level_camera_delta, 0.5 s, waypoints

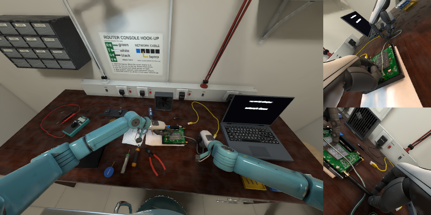R 219 574 275, 1 98 19, 4 -19 98, 0, tips 16 37 124, 17 53 125, 6 43 71. L -3 578 327, 14 99 4, -94 15 -30, 0, tips 33 -78 95, 29 -109 122, 5 -40 64. Base. Head 3 47. Camera 1343, 0 73 69, 100 0 0

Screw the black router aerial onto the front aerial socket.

R500501504407500503501t502523491i503481491m500500495 L499502500500500501500t501500500i500502500m500500500 B500500500 E499500
